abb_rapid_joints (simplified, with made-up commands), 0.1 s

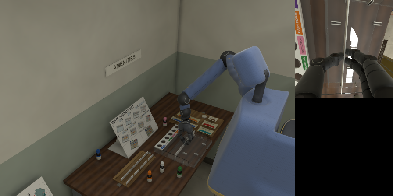R joints 96 58 -129 123 -62 -11 -30, 522 -371 50, -8 -1 -100, -100 0 8, 0, tips 0 -10 175, 15 10 177, -15 9 178. Torso joints 872. Base. Camera -95 1083 1365, 47 -72 -52, -84 -55 0
MoveAbsJ [95.8,58.1,-128.8,122.6,-61.8,-11.4,-30.0], v10, fine, tool0;
g_MoveTo 0.0;
Set_thumb [0.0,-9.9,175.4];
Set_index [15.2,9.6,177.5];
Set_middle [-15.2,9.4,177.9];
Set_torso [872.3];
Set_base [0.0,0.0,0.0];

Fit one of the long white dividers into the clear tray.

MoveAbsJ [94.2,58.6,-126.6,122.3,-62.9,-11.7,-30.4], v100, fine, tool0;
Set_thumb [0.0,8.4,165.2];
Set_index [15.2,-6.3,170.1];
Set_middle [-15.2,-8.2,169.4];
Set_base [0.0,0.1,0.0];
